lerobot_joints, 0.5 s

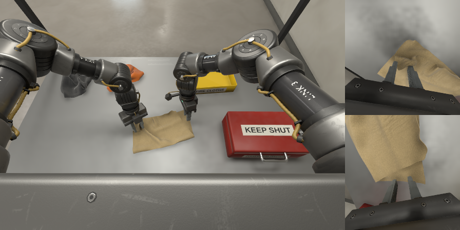R joints 80 -3 -125 63 -63 17 54, 493 -73 37, -23 -6 -97, 93 26 -24, 28. L joints 83 17 -130 93 -49 6 -159, 427 164 36, -24 -6 -97, 57 -82 -8, 28. Torso joints 847. Base. Head 0 61. Camera 116 0 725, 48 0 -87, 0 -100 0
{"right_j1.pos": 79.5, "right_j2.pos": -3.2, "right_j3.pos": -125.0, "right_j4.pos": 63.1, "right_j5.pos": -62.6, "right_j6.pos": 16.7, "right_j7.pos": 54.1, "right_grip.pos": 26, "left_j1.pos": 83.5, "left_j2.pos": 16.9, "left_j3.pos": -129.6, "left_j4.pos": 93.2, "left_j5.pos": -48.7, "left_j6.pos": 5.8, "left_j7.pos": -159.4, "left_grip.pos": 26, "t1.pos": 847.0, "forward.pos": 0.0, "left.pos": 0.0, "turn_left.pos": 0.0, "pan.pos": 0.1, "tilt.pos": 61.0}

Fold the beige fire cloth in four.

{"right_j1.pos": 85.2, "right_j2.pos": 3.3, "right_j3.pos": -119.2, "right_j4.pos": 78.6, "right_j5.pos": -63.5, "right_j6.pos": 7.4, "right_j7.pos": 63.2, "right_grip.pos": 26, "left_j1.pos": 89.2, "left_j2.pos": 19.7, "left_j3.pos": -126.5, "left_j4.pos": 102.3, "left_j5.pos": -53.4, "left_j6.pos": -0.5, "left_j7.pos": -143.2, "left_grip.pos": 26, "t1.pos": 847.1, "forward.pos": -0.1, "left.pos": 0.0, "turn_left.pos": 0.0, "pan.pos": 0.0, "tilt.pos": 61.0}
